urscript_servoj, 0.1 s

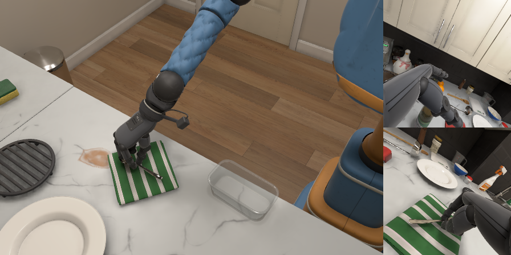R joints -4 44 -13 78 13 -33 52, 419 -517 36, 10 2 -100, 88 -47 8, 0, tips 16 37 124, 24 53 125, 6 44 68, -13 41 61. L joints 11 17 -34 136 -3 -63 93, 442 33 418, 43 -80 -41, -90 -43 -11, 96, tips 17 13 122, 29 -106 124, 6 -107 125, -18 -107 121. Torso joints 647. Camera 785 -70 792, -54 -39 -75, -57 82 -2
servoj([-0.0761, 0.7635, -0.2292, 1.3614, 0.2332, -0.5742, 0.9056]) # right
rq_move(255) # right
set_thumb([0.016, 0.037, 0.124]) # right
set_index([0.024, 0.053, 0.125]) # right
set_middle([0.006, 0.044, 0.068]) # right
set_ring([-0.013, 0.041, 0.061]) # right
servoj([0.1856, 0.2971, -0.5858, 2.3811, -0.0531, -1.0964, 1.6150]) # left
rq_move(0) # left
set_thumb([0.017, 0.013, 0.122]) # left
set_index([0.029, -0.106, 0.124]) # left
set_middle([0.006, -0.107, 0.125]) # left
set_ring([-0.018, -0.107, 0.121]) # left
set_torso([0.647])

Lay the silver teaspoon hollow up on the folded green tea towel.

servoj([-0.0728, 0.7518, -0.2298, 1.3440, 0.2208, -0.5622, 0.9054]) # right
set_thumb([0.017, 0.042, 0.122]) # right
set_index([0.024, 0.048, 0.124]) # right
servoj([0.1864, 0.2963, -0.5863, 2.3796, -0.0533, -1.0961, 1.6149]) # left
